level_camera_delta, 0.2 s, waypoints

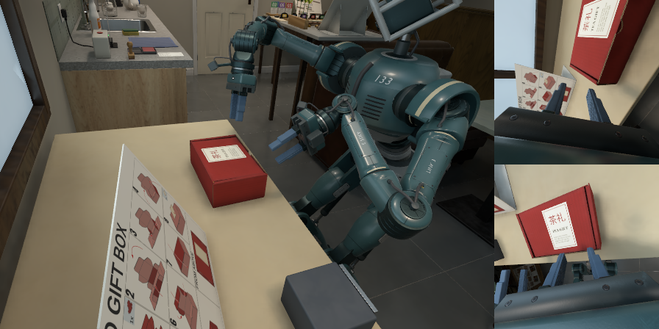R -4 371 833, -6 95 -31, -37 27 89, 40. L 109 388 660, -80 50 -34, 46 87 19, 40. Base. Camera 1334, 4 54 84, 100 -8 0

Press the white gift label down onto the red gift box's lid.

R496490526500500500502 L500500500500500500500
